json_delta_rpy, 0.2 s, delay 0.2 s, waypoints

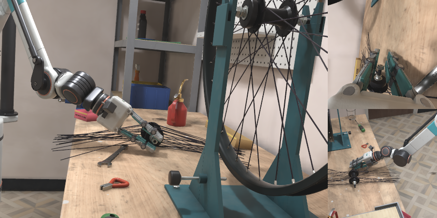R 787 112 38, 77 40 -49, -39 -32 -86, 23. Camera 1302 -673 275, -52 84 -15, 84 54 10

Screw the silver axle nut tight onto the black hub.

{"arm": {"position": {"x": -0.4, "y": -0.8, "z": -1.2}, "rotation": {"roll": 5.0, "pitch": -5.8, "yaw": -0.2}, "grip": 0.00}}
